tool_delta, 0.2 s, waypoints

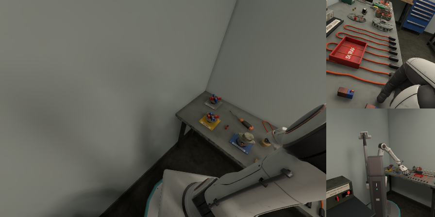R 637 663 140, 22 97 13, 49 1 -87, 23, tips 21 35 177, 22 97 178, 9 62 105, -14 57 94, -30 55 85. Base. Camera 1484, 0 73 68, 100 0 0

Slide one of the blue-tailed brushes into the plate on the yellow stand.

R500501499500500500493t500506500i500495500m500500500r500500500l500500499
